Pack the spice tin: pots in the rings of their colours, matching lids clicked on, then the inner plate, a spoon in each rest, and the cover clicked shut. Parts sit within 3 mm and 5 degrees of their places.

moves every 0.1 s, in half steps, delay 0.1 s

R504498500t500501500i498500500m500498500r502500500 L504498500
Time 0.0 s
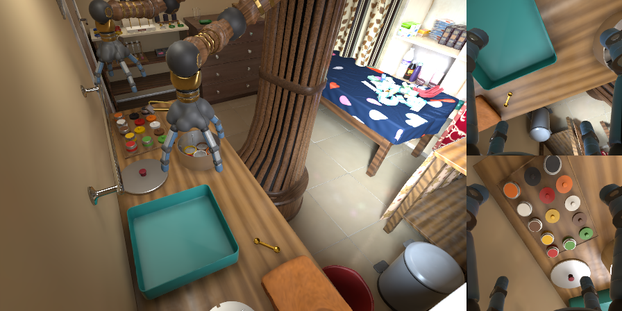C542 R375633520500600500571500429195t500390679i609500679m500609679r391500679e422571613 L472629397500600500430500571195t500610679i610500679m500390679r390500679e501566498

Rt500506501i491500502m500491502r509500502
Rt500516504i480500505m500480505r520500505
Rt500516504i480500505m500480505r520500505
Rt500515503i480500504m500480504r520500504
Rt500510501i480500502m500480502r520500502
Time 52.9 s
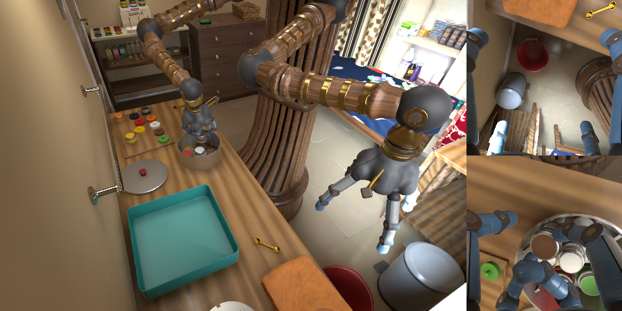C542 R465680481502594533494533406019t500436679i530500679m500474613r470501679e412588545 L584629344500600500400500501195t500610679i610500679m500390679r390500679e518574424

R502532502e508518499
R500522502
R500516504
R502508504
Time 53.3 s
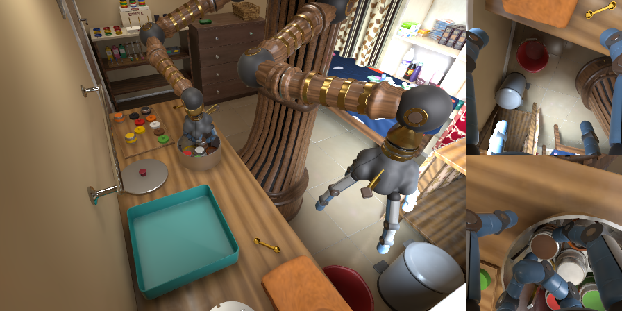C542 R465687481502594533494533406019t500436679i530500679m500474613r470501679e413591545 L584629344500600500400500501195t500610679i610500679m500390679r390500679e518574424

hold
hold
R500500502i505500500r496500500
Ri507500500r493500500
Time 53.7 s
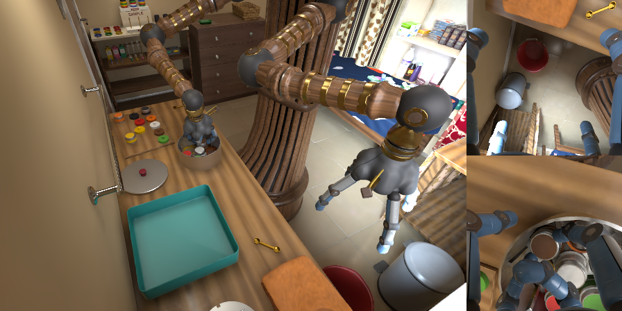C542 R465688481502595533494533406019t500436679i530500679m500474613r470501679e413591545 L584629344500600500400500501195t500610679i610500679m500390679r390500679e518574424

Ri508500500r491500500
Ri503500500r496500500
Ri499500500r500499500
Rr502499500
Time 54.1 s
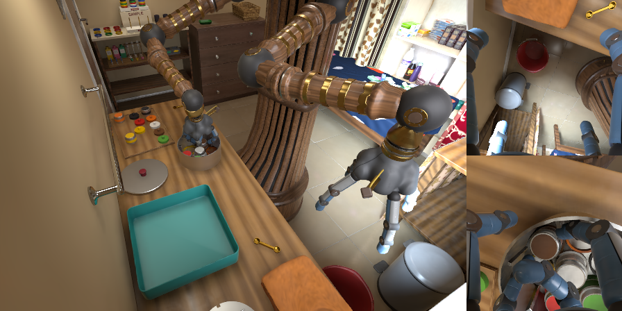C542 R465688481502595532494533406019t500435679i535500679m500474613r464500679e413591545 L584629344500600500400500501195t500610679i610500679m500390679r390500679e518574424

Rr502499500
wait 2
R500480502
R500460502
R496444504500498500500
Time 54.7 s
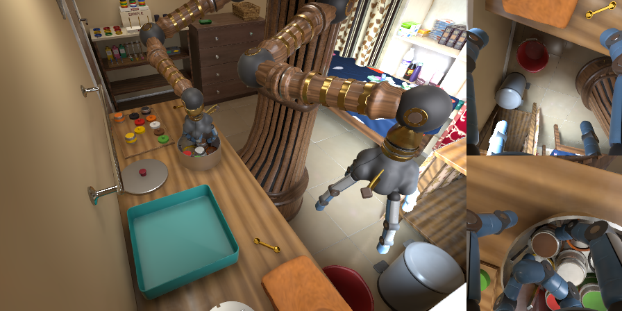C542 R465684481502595532494532406019t500435679i534500679m500474613r465500679e413590545 L584629344500600500400500501195t500610679i610500679m500390679r390500679e518574424

R488436503500496500500e486462499
R472438501500488500500
R453450503502480500500
R431466505502474500500
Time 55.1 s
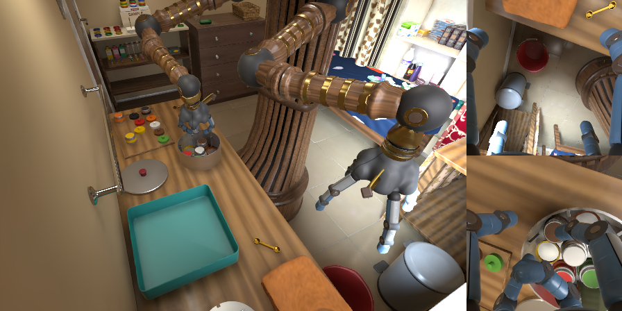C542 R459672481499595532503532405019t500435679i534500679m500474613r465500679e409581546 L584629344500600500400500501195t500610679i610500679m500390679r390500679e518574424

R415478509500468500500
R406486514500464500500e479464526
R404492514500464500500e481464524
R402496514500466500500e483470528
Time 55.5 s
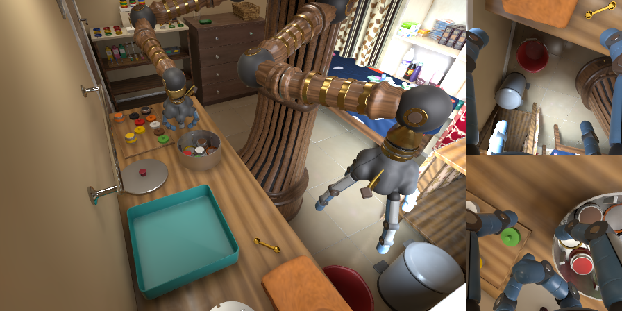C542 R439668483491595531528532409019t500435679i534500679m500474613r465500679e404573553 L584629344500600500400500501195t500610679i610500679m500390679r390500679e518574424

R404498514500466502500e485474529
R402500514500464502500e485472531
R404502516500464502500
R402502516500464502500
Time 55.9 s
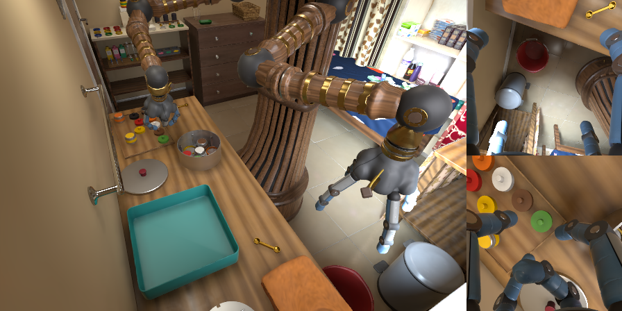C542 R417669485483595528551533420019t500435679i534500679m500474613r465500679e400567561 L584629344500600500400500501195t500610679i610500679m500390679r390500679e518574424

R402504516498464502500
R402506516498466502500e491484529
R404508514500466502500e491482529
R408514514500466500500e493490525
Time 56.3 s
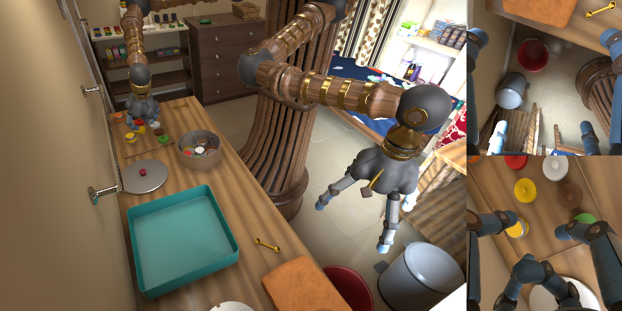C542 R394670488476595522570533437019t500435679i534500679m500474613r465500679e398563568 L584629344500600500400500501195t500610679i610500679m500390679r390500679e518574424

R412522513498468500500
R432532511498476502500
R459544510498484502500
R481542504498492502500
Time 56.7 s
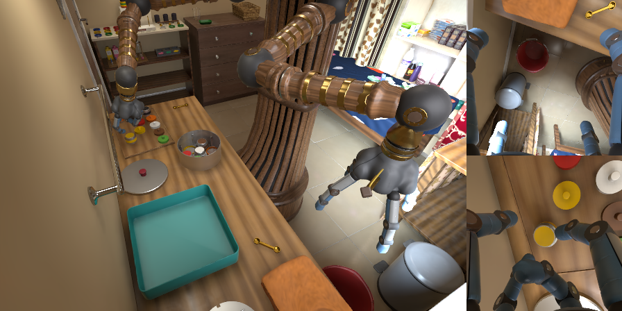C542 R379678490473595517581532451019t500435679i534500679m500474613r465500679e397565573 L584629344500600500400500501195t500610679i610500679m500390679r390500679e518574424

R496536502
R502520500500500502500
R502504500
hold
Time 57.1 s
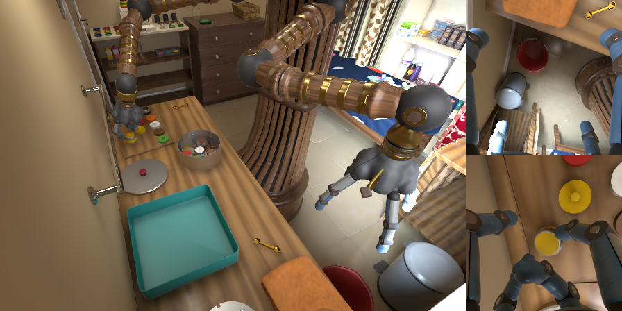C542 R378683490472595517582533452019t500435679i534500679m500474613r465500679e398568572 L584629344500600500400500501195t500610679i610500679m500390679r390500679e518574424

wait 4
R502498500
hold
hold
hold
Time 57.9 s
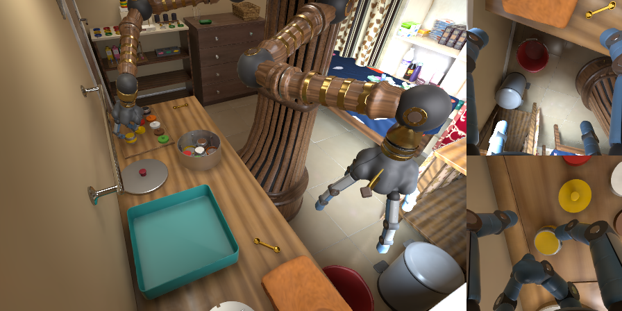C542 R378683490472595517581533452019t500435679i534500679m500474613r465500679e398568572 L584629344500600500400500501195t500610679i610500679m500390679r390500679e518574424

R502510500
R504522500498498500500
R504524500e505516490
R500516502e503508486
